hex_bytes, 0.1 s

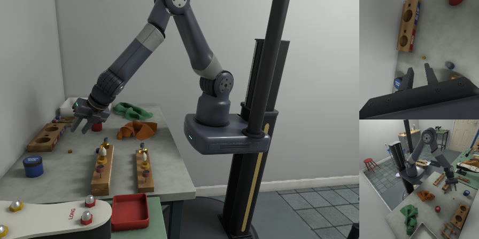R -335 335 729, -57 82 11, 68 39 63, 31. Base. Camera 1242, 3 35 94, 100 -8 0

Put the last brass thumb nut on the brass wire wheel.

81B7FB873823817615B84800800800
